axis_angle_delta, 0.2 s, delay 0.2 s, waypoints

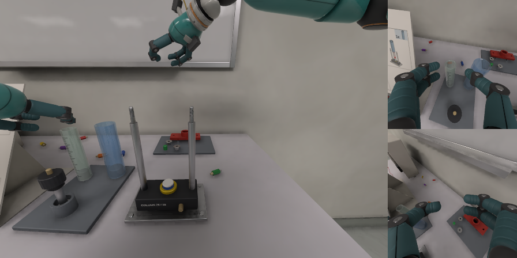R 586 -290 1106, 84 15 -52, 17 -99 0, 38, tips 0 -28 129, 12 27 130, -12 27 130. L 571 -7 977, 76 -42 -51, -48 -88 0, 48, tips 0 33 146, 12 -32 147, -12 -32 147. Base. Head -41 21. Camera 178 -61 1058, 71 -61 -36, -65 -76 0

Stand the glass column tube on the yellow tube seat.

right position: 0.0 0.0 0.0; rotation: -0.99 0.03 0.17 0.2; thumb: 0.0 0.0 0.0; index: 0.0 0.0 0.0; middle: 0.0 0.0 0.0
left position: 3.0 -1.0 -3.6; gripper: 4.8; thumb: 0.0 0.0 0.0; index: 0.0 -0.1 0.0; middle: 0.0 -0.1 0.0
base: 0.0 0.0 0.0
head: 0.1 0.0
